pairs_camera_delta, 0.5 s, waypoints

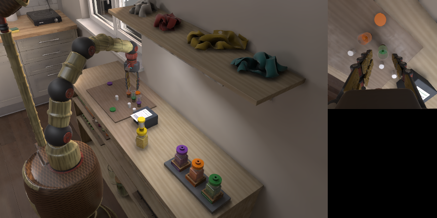R -208 -155 1824, -3 80 60, 97 15 -16, 50. Base. Camera 1112, 2 -80 -60

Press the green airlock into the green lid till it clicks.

position x=+1 y=+1 z=-2 | base forward=+0 left=+0 turn_left=+0.0
